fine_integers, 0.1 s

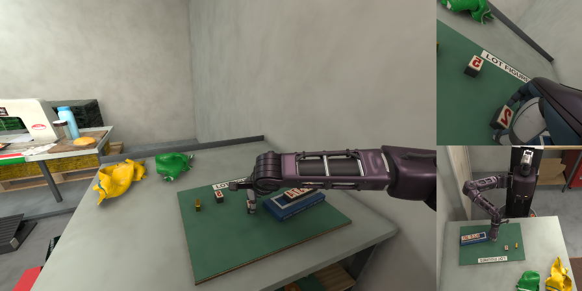R 515 -183 40, 0 0 -100, 98 -18 0, 28, tips 12 12 104, 13 67 105, 5 37 62, -8 34 55, -18 33 50. Base. Camera 142 -18 406, 90 -16 -40, -18 -98 0
51515,-18293,4001,-24086,-20145,-9,2750,1240,1171,10441,1262,6676,10491,488,3686,6221,-802,3390,5549,-1817,3260,5010,0,0,0

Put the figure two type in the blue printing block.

51496,-18353,3915,-24087,-20141,-8,2562,1243,1425,10442,1260,6428,10490,482,3692,6188,-802,3392,5562,-1805,3260,5015,-20,-19,0
